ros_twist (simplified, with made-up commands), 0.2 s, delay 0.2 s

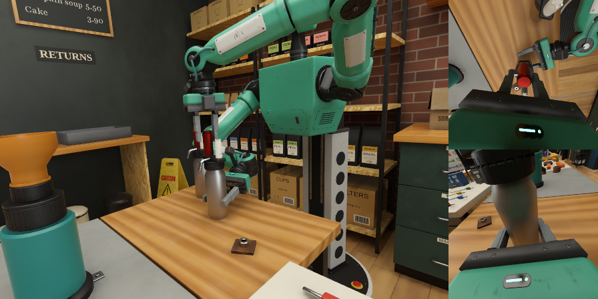R 595 181 53, 87 42 -25, 44 -90 0, 60. L 594 152 236, 0 0 -100, -99 13 0, 39. Base. Camera 908 788 323, -49 -85 -18, -86 51 -6

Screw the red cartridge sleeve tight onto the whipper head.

right_twist: {linear: {x: 0.000, y: 0.000, z: 0.000}, angular: {x: 0.00, y: 0.00, z: 0.00}}
right_gripper: {position: 0.048}
left_twist: {linear: {x: 0.000, y: 0.000, z: 0.000}, angular: {x: -0.01, y: -0.01, z: -0.28}}
left_gripper: {position: 0.016}
cmd_vel: {linear: {x: 0.000, y: 0.000}, angular: {z: 0.00}}
